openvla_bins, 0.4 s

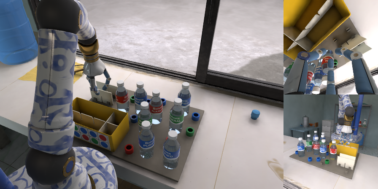R -187 -24 970, 6 78 62, 13 -63 77, 29, tips 0 -22 147, 19 11 146, -19 11 146. Base. Camera 748, -3 -78 -63

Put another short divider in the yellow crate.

115 113 154 125 83 93 52 128 128 128 128 128 128 128 128 128 128 128 128
